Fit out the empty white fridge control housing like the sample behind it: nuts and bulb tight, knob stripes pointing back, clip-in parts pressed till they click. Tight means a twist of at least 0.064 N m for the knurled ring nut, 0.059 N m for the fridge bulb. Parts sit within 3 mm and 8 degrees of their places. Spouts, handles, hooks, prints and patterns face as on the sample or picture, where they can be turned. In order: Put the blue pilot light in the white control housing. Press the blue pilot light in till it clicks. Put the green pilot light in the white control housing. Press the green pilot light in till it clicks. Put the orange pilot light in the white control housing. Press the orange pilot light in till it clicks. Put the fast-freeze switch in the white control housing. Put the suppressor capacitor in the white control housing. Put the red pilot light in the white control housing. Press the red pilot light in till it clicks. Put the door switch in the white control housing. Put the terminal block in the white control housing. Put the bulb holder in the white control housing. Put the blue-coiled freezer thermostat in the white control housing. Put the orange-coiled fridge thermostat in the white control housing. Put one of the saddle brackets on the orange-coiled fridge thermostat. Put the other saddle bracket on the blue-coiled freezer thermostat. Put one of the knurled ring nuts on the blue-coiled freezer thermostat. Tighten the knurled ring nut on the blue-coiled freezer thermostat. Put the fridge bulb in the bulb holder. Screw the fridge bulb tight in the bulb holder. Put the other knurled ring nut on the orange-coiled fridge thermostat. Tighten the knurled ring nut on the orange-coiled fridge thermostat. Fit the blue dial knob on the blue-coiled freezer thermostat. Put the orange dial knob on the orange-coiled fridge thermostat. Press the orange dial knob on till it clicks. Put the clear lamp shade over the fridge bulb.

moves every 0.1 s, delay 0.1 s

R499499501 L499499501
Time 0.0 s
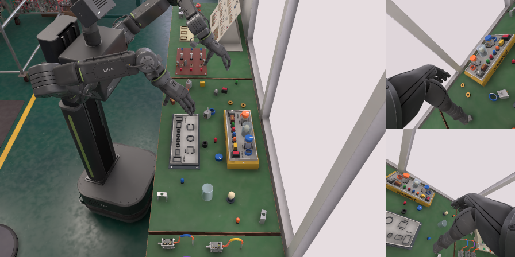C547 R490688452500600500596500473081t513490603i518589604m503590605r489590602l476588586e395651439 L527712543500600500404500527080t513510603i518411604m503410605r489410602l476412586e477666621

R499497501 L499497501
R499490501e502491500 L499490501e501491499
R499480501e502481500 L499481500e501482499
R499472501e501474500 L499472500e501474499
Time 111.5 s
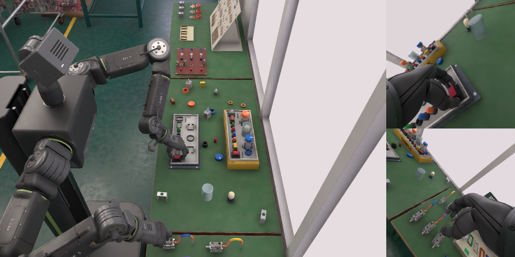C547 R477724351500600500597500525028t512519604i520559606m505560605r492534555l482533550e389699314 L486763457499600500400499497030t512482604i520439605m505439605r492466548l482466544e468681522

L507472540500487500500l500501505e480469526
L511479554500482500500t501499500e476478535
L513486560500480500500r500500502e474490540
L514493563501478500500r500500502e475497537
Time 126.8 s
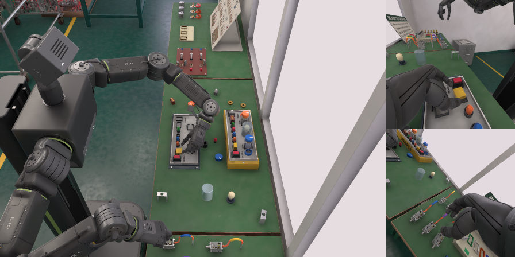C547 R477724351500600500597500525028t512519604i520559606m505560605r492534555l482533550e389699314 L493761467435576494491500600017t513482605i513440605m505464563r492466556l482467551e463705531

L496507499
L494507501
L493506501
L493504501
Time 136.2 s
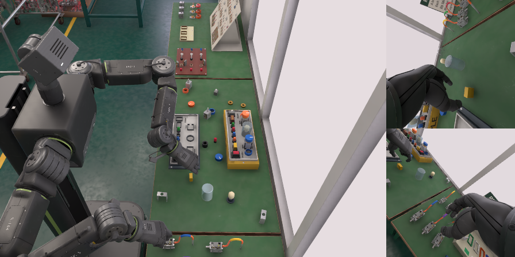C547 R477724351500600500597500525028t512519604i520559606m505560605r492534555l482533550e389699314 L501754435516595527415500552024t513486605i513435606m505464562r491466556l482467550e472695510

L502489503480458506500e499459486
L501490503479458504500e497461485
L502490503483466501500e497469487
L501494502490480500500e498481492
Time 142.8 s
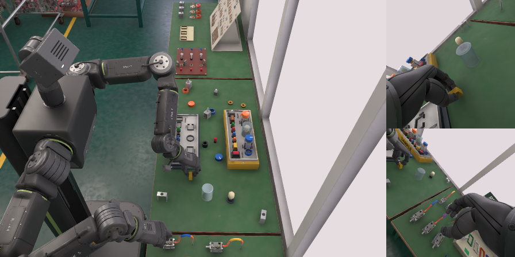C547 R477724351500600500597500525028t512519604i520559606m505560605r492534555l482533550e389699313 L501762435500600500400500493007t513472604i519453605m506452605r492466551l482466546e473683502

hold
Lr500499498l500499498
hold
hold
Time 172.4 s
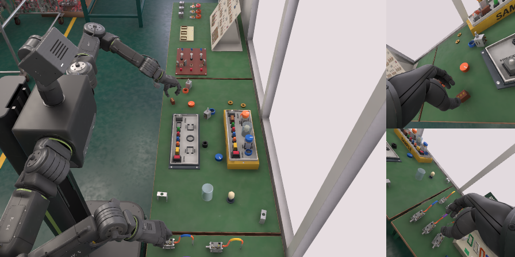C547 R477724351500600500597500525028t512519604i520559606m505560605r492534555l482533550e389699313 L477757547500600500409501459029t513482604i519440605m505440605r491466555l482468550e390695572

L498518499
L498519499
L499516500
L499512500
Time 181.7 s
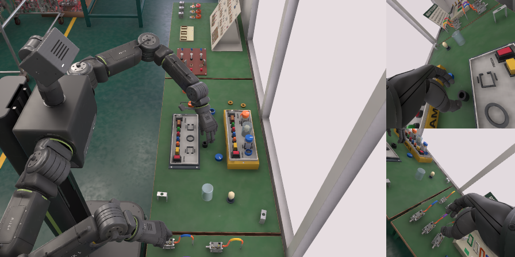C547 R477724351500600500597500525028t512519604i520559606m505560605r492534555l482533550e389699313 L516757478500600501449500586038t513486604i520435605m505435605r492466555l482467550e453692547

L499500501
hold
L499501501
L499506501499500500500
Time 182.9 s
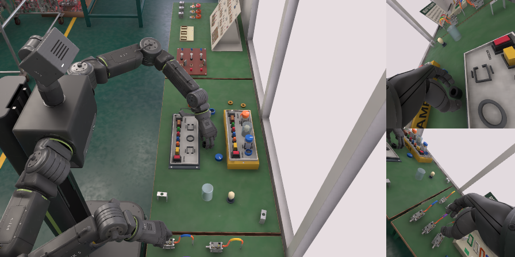C547 R477724351500600500597500525028t512519604i520559606m505560605r492534555l482533550e389699313 L516766478500600500450500587038t513486604i520435605m505435605r492466555l482467550e454697546

hold
Lt500497500i500503500m500502500
Lt500495500i500505500m500504500
Li500505500
Lt500496500i500505500m500504500
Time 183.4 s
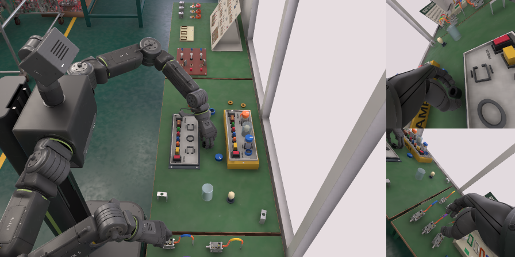C547 R477724351500600500597500525028t512519604i520559606m505560605r492534555l482533550e389699313 L516766478500600500450500587032t513483604i520439605m505438605r492466555l482467550e454697546

Lt500496500i500505500m500504500
Lt500496500i500505500m500504500
Lt500496500i500505500m500504500
Lt500496500i500505500m500504501
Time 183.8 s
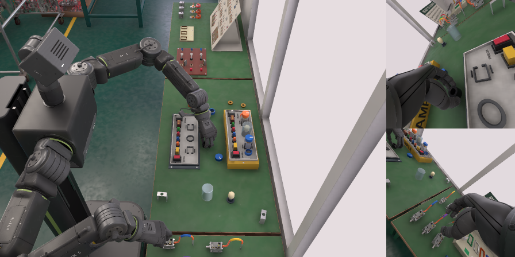C547 R477724351500600500597500525028t512519604i520559606m505560605r492534555l482533550e389699313 L516766478500600500450500587023t513479604i520445605m505442605r492466555l482467550e454697546

Lt500501500i500501500m500504501
Lt500501500m500504500
Lt500499500i499502500m500501500
Lt501488497i499506498m500503498l501500499
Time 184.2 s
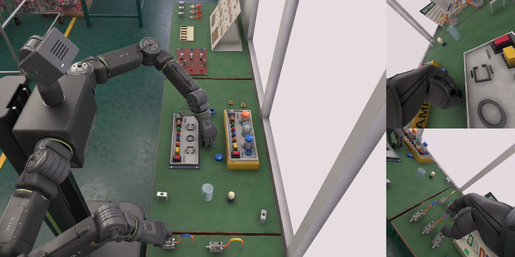C547 R477724351500600500597500525028t512519604i520559606m505560605r492534555l482533550e389699313 L516766478500600500450500587021t513480605i520446606m505446606r492466555l482467550e454697546

Lt502481495i499509497m500506497r500500498l501500498
Lt501483495
L499499500t502483495i499509497m500507497r500500497l500500498
L499496500t502483495i498509497l500500498e500495500
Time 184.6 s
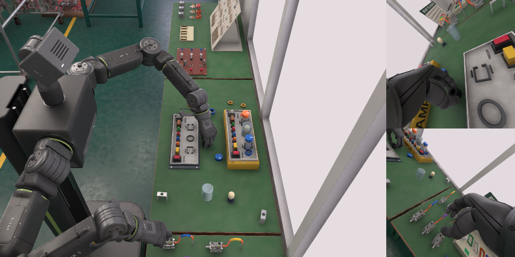C547 R477724351500600500597500525028t512519604i520559606m505560605r492534555l482533550e389699313 L516766478500600500450500587017t512477604i521447605m505446605r492467553l483467548e454697546

L499492500m499508497r500500498
L499484501t503482494i498510497r500500498l501500498
L499480501r500500498
L499483501r500500498l500500498
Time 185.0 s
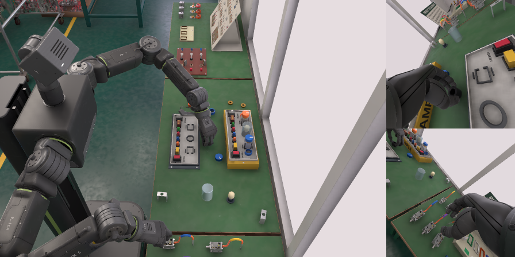C547 R477724351500600500597500525028t512519604i520559606m505560605r492534555l482533550e389699314 L516763478500600500450500586017t512477604i520447605m505447605r492467551l483467546e454695546

L499491500t502482494r500500498l500500498
Lt502481494i498511496m500508497
Lr499499498l500499499
Li497512496m500509496l500499499
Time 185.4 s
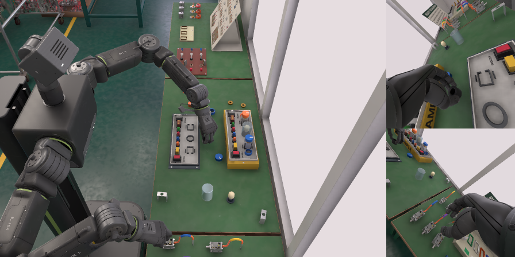C547 R477724351500600500597500525028t512519604i520559606m505560605r492534555l482533550e389699314 L516760478500600500450500587017t512476604i521447605m505446605r492467549l482467544e453694547

L498498501t503480493
L494493503t503479493r500499499l500499499
L487487507
L476487513t503478492i498513495m500510496r500499500
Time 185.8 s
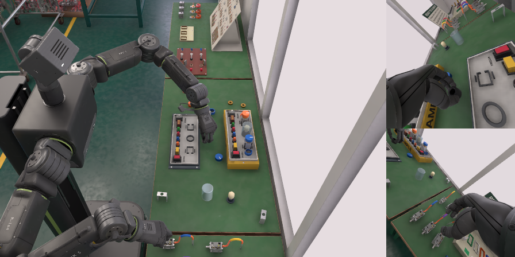C547 R477724351500600500597500525028t512519604i520559606m505560605r492534555l482533550e389699314 L515758478500600500450500587017t512476604i520447605m505447605r492466547l482465543e453693547

L466492518r500499500
L463501519t503477492e473497524
Re502502500 L466508517e476499519
L477513511
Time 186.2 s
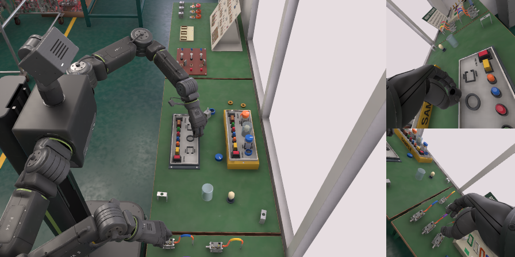C547 R476724351500600500597500525028t512519604i520559606m505560605r492534555l482533550e389698314 L504756484500600500450500586017t512476604i520447605m505447605r492465547l482465543e445692555

L488515506
L496511502
hold
hold
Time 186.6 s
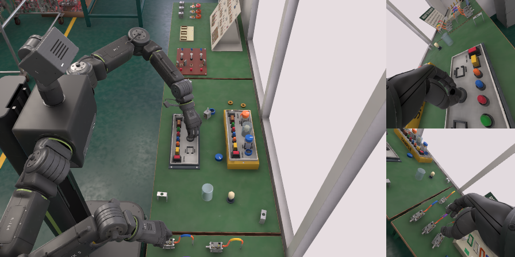C547 R477724351500600500597500525028t512519604i520559606m505560605r492534555l482533550e389699314 L500761486500600500450500586017t512476604i520447605m505447605r492465547l482465543e441693558

hold
L497500500
L496501500
L497503500
L498506500
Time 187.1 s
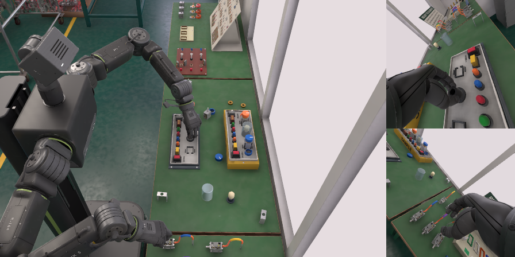C547 R477724351500600500597500525028t512519604i520559606m505560605r492534555l482533550e389699314 L499761486500600500450500586017t512476604i520447605m505447605r492465547l482465543e441693558

L499507500
L499506500
L499506501
L498507501
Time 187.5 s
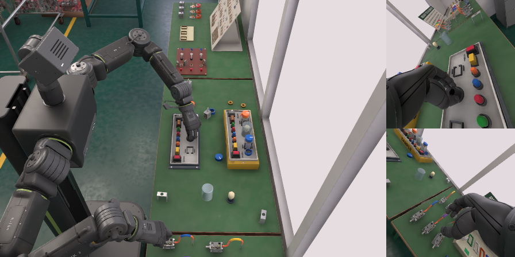C547 R477724351500600500597500525028t512519604i520559606m505560605r492534555l482533550e389699314 L499763486500600500450500587016t511476604i519448605m505447605r492465547l482465543e441694558

L497508501
L498507501
L498507501500500500500
Lt506477491r500499499
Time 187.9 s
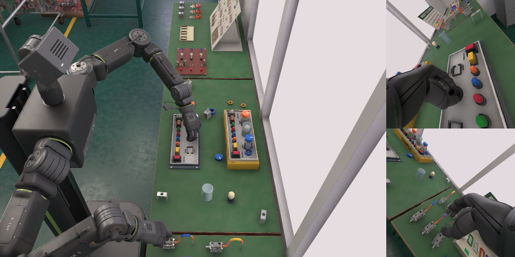C547 R477724351500600500597500525028t512519604i520559606m505560605r492534555l482533550e389699314 L499764486500600500450500587016t511476604i519448605m505447605r492465547l482465543e441694557

hold
hold
L498503501t503488497i499506498m500505498
L497500501t499500500i500500501m500500501r500501500
L497499501t500501500i500499500m500499500
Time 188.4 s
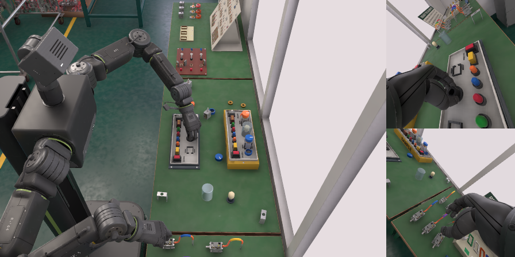C547 R477724351500600500597500525028t512519604i520559606m505560605r492534555l482533550e389699314 L499764486501600500450501587017t511477604i519448605m505446604r492464547l482465543e441694557

Lt500501500i500499500m500499500
L498500501t501502500i500498499m500498499
L498497501500499500500t500503500i500498500m500498500
L499486502500495500500t501508500i500490500m500491500r500501503l500501503
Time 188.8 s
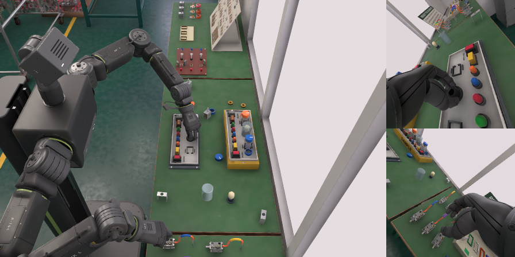C547 R477724351500600500597500525028t512519604i520559606m505560605r492534555l482533550e389699314 L499764486500600500450500586022t511479604i520445605m505444605r492465547l482465543e441694558

L501473503500488500500t501509500i500488500m500487500
L504465510500475500500i500491500m500490500r500501506l500502505
L509464517500464500500t501504500m500496500l500500503
L513469524500457500500i500499500m500501500l500500503e488488507
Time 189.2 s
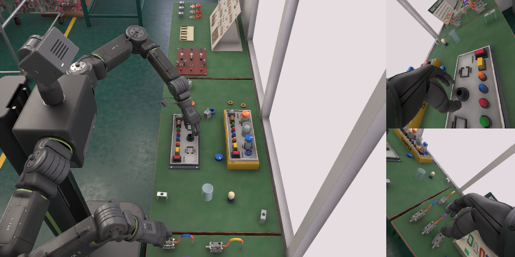C547 R477724351500600500597500525028t512519604i520559606m505560605r492534555l482533550e389699314 L500755488500600500434500575042t512487604i520434605m505432605r492466551l482467547e439691559

L515477528500454500500r500500502e493491504
L516484530500454499500r500500502l501501502
L517488530500454499500r500500502
L516493531500454499500
